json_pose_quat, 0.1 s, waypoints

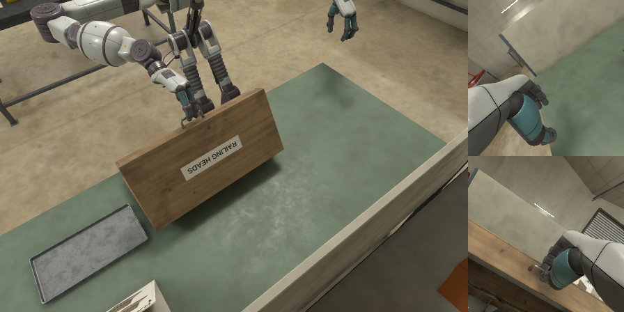R 709 -468 317, 54 1 -84, 84 2 54, 2, tips 21 46 153, 29 68 154, 5 68 155. L 662 295 301, 0 -1 -100, -100 -1 0, 60, tips 21 -18 153, 30 -98 155, 6 -99 155. Base. Camera 1421 -769 1056, -51 33 -79, 58 81 -4
{"right": {"position": [0.709, -0.468, 0.317], "rotation": [0.200, 0.670, 0.686, 0.200], "gripper": 0.002, "thumb": [0.021, 0.046, 0.153], "index": [0.029, 0.068, 0.154], "middle": [0.005, 0.068, 0.155]}, "left": {"position": [0.662, 0.295, 0.301], "rotation": [0.004, 0.709, -0.705, 0.000], "gripper": 0.060, "thumb": [0.021, -0.018, 0.153], "index": [0.030, -0.098, 0.155], "middle": [0.006, -0.099, 0.155]}, "base": [0.000, 0.000, 0.000]}

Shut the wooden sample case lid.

{"right": {"position": [0.689, -0.466, 0.311], "rotation": [0.194, 0.672, 0.688, 0.195], "gripper": 0.000, "thumb": [0.025, 0.072, 0.143], "index": [0.029, 0.052, 0.147], "middle": [0.006, 0.060, 0.150]}, "left": {"position": [0.661, 0.297, 0.302], "rotation": [0.000, 0.709, -0.705, 0.002], "index": [0.030, -0.097, 0.155], "middle": [0.006, -0.099, 0.154]}}
